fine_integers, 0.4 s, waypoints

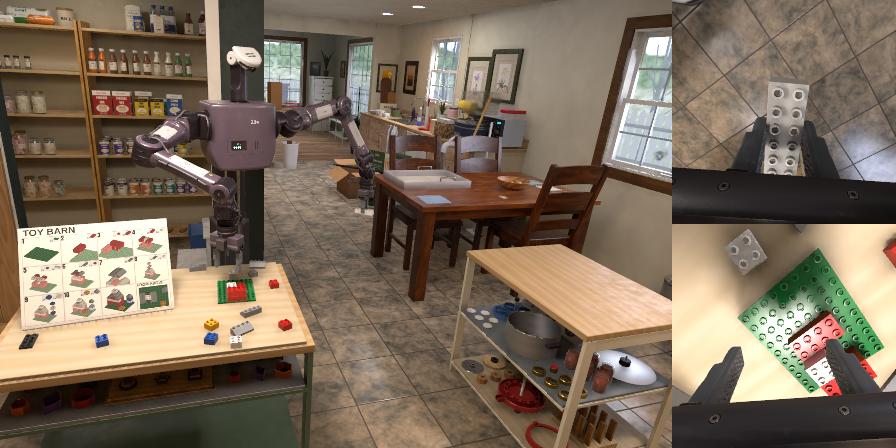R 470 -202 100, 0 0 -100, 78 63 0, 77. L 67 673 82, 0 0 -100, -58 82 0, 30. Base. Camera 1887 -663 789, -79 51 -33, 52 85 5
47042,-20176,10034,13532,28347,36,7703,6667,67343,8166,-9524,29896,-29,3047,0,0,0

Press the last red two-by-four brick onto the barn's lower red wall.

39951,-19470,9929,22447,21994,-66,8147,6742,67390,8129,-9521,29902,-27,0,-4,0,-2
